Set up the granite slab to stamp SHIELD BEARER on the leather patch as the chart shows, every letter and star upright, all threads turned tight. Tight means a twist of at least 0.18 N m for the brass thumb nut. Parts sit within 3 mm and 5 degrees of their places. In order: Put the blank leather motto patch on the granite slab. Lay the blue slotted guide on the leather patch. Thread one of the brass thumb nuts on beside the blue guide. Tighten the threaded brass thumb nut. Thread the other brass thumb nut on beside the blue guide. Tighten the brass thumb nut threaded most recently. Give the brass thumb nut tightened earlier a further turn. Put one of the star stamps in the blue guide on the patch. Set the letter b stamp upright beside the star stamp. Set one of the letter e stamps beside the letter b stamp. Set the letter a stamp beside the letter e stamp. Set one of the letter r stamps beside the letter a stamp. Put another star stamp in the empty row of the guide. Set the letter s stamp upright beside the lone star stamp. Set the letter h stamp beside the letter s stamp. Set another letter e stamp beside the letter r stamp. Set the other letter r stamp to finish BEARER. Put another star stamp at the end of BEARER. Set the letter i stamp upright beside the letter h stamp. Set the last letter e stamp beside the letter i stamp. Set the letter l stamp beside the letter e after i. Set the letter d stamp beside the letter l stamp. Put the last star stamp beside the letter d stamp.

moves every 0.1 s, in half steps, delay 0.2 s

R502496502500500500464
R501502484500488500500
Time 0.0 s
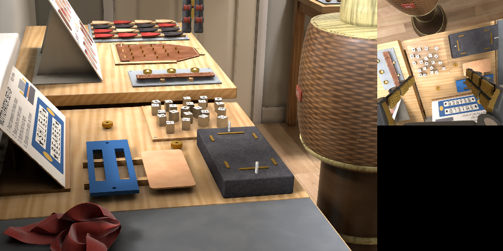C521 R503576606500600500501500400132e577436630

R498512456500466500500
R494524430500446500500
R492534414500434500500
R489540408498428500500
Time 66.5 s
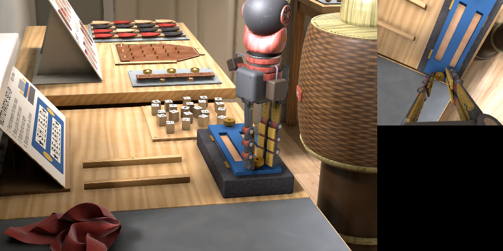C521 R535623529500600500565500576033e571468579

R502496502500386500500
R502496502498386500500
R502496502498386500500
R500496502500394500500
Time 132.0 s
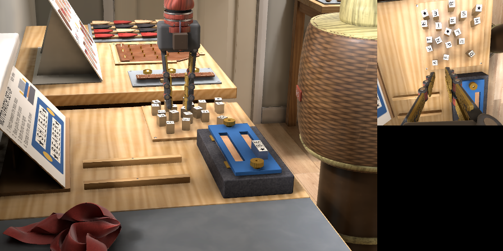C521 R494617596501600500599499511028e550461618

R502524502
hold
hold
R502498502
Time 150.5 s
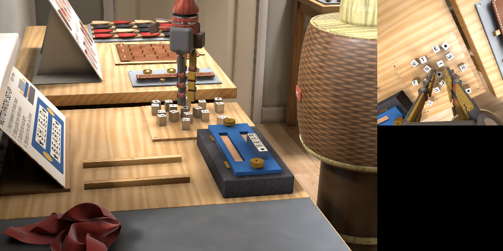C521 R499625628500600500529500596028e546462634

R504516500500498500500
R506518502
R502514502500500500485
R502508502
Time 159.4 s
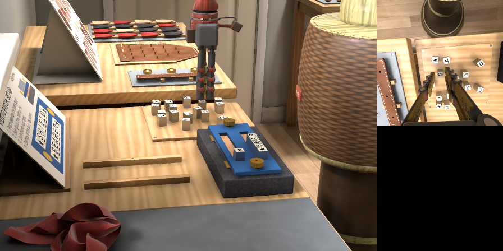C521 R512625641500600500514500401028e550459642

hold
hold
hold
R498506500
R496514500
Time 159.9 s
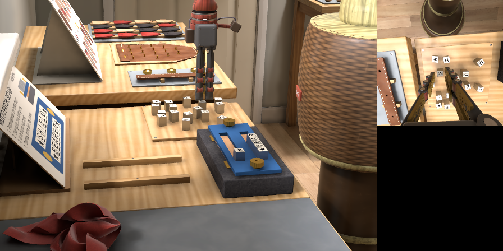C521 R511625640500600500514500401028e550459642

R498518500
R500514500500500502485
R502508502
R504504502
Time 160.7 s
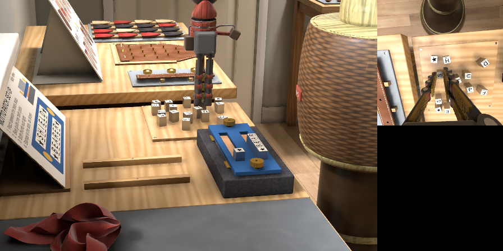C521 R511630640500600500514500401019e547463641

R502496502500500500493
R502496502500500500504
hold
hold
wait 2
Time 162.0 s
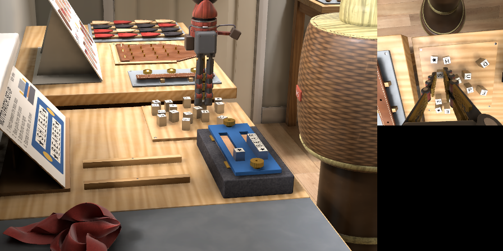C521 R511630640500600500514500401018e547462641

R503412488500494500500
R506412470500484498500
R509436439500470498500
R512470413498456498500
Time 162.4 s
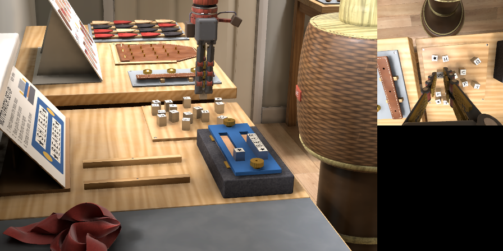C521 R511617638499600500517501401018e558451640

R517492399498450498500
R517496395498448500500
R519496395498446500500
R519496397498446500500
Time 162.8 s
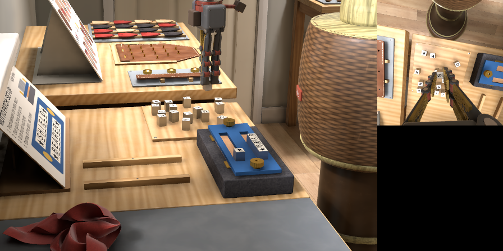C521 R514611620500600501546501411018e562449629

R517498397498448500500
R517498397496448498500
R517498397496448498500
R517498395498448498500
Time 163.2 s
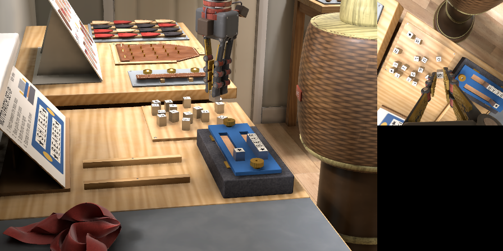C521 R518611598499600501576501435018e564450617

R517496395498448500500
R519498395498446500500
R519496397496446500500
R517498397498448498500
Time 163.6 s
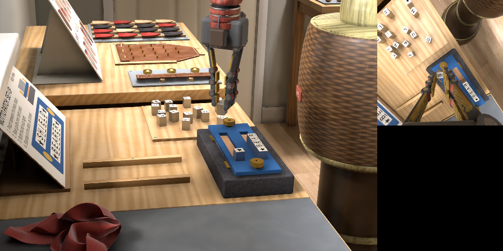C521 R521611578500600501593501464018e566452609

R515498397498448498500
R515506403498450500500
R513522435496466500500
R506538470498484500500
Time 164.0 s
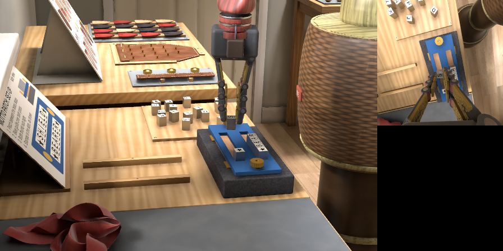C521 R524611557500600501600500502018e568456597

R504530494
R500510502498500500500
R502496504
hold
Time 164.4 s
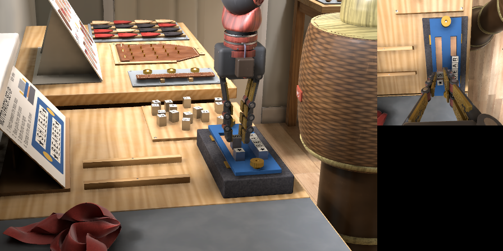C521 R526618547500600501598500518018e567461590

hold
hold
R500498500
hold
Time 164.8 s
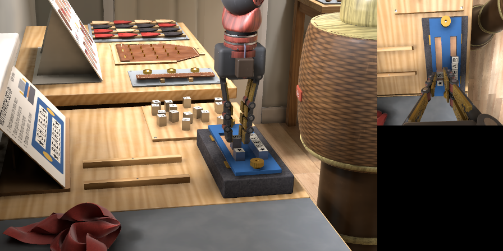C521 R526618547500600500599500517018e567461590

hold
hold
R502500498
R502504496
R502508498
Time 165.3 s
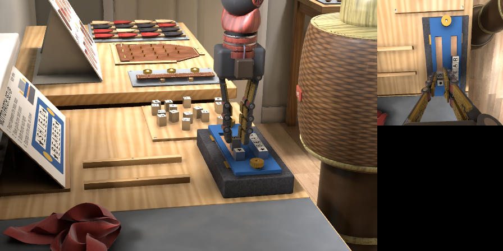C521 R526618547500600500599500517018e566462590

R502506500498500500500
R502504500498498500500
R504500500
R505500490500498500500
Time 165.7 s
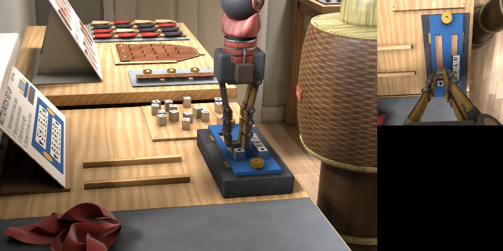C521 R526620546500600500599500517018e566463589

R505498482500498500500
R505498484500500500500
R504500492500502500500
hold
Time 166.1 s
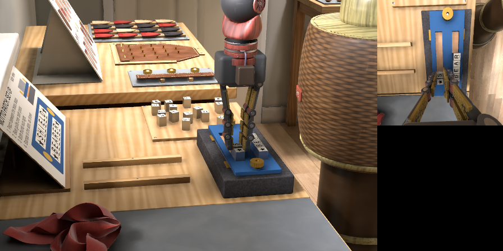C521 R526621544500600500598500519018e566464588

R502502500498502500500
hold
hold
hold
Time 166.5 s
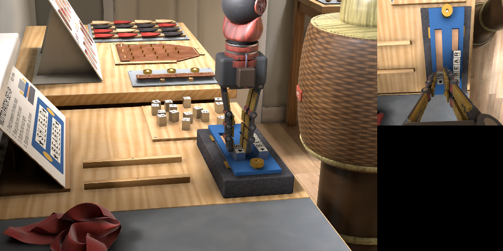C521 R526621543500600500599500517018e566465587

R502498500498500500510
Re489502487
hold
hold
hold
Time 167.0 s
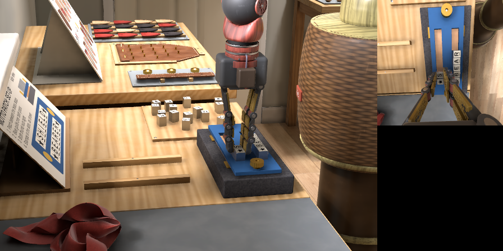C521 R526621543500600500599500517018e565464586

hold
R500486508500506500500
R501468522500520500500
R501462550500544500500
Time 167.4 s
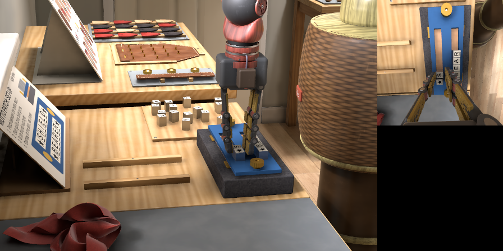C521 R527621543500600500599500517028e565464586

R500476582500572500500
R497492602500590500500
R498498608500596500500
R497496606502596500500
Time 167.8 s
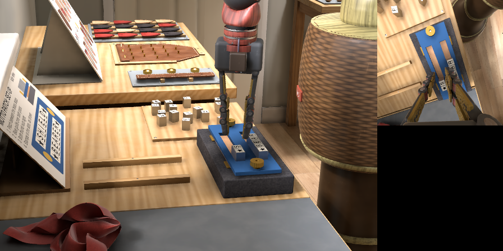C521 R526616556500600500597500477028e566459593

R499496604502596500500
R499498604502596500500
R499498606502596500500
R499496606502596500500
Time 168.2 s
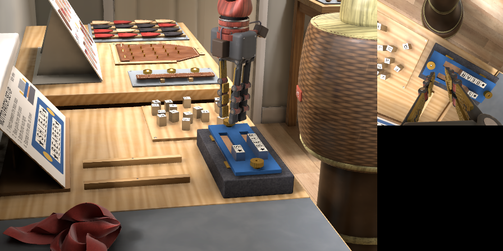C521 R525616581500600499551499414028e564454608

R497496606502596500500
R497496606502596500500
R499498606502596500500
R499498606504596500500
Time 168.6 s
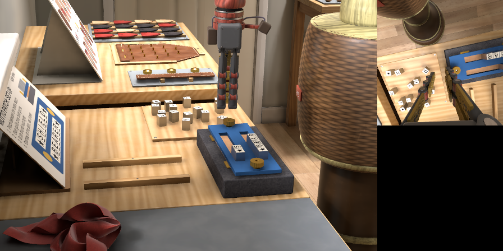C521 R524616600500600499492499400028e563452617

R497498606504596500500
R497500604502596500500
R497506602502594500500
R498524582504574500500e464518540
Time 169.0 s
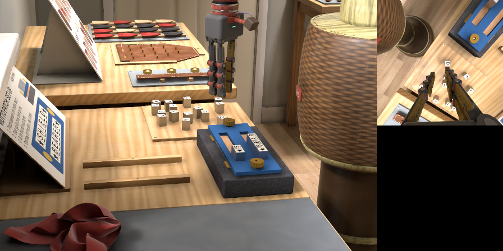C521 R523616625500600499422499437028e561450633

R500548546504540500500e449538519
R499550516502514502500e454542502
R502528502e476526497
R502502500502500502500e492508496
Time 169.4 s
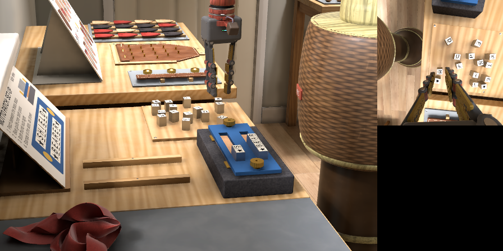C521 R522625637500600499405500469028e553456639

Re496504496
hold
hold
hold
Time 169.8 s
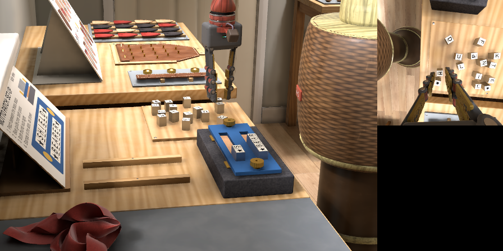C521 R522625636500600500405500469028e553456639

R502506502
R502512504
R502516504
R500514502500500500485
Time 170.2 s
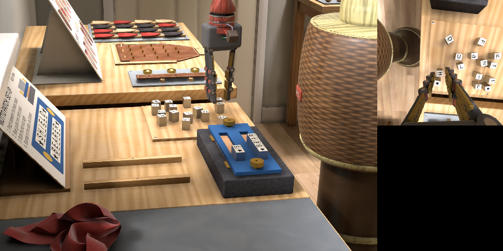C521 R522627637500600500405500469028e552458639

R500510502
R502504502
hold
hold
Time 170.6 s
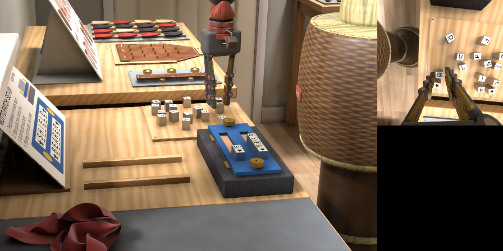C521 R522630637500600500405500469026e550460639

hold
hold
R502498502500500500493
R502496502500500500504
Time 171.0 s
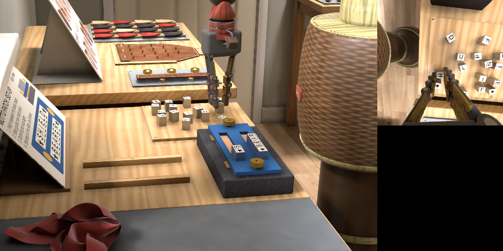C521 R522630637500600500405500469018e550460639

hold
hold
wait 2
R500466500
R502434498
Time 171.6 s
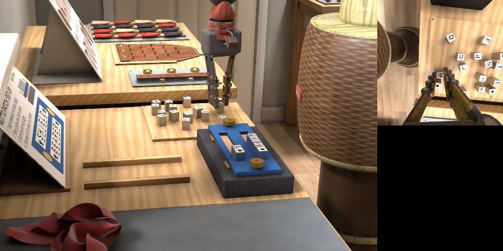C521 R522630637500600500405500469018e550460639

R501412486
R504412468498502500500
R501438436500504500500
R499472410500504498500
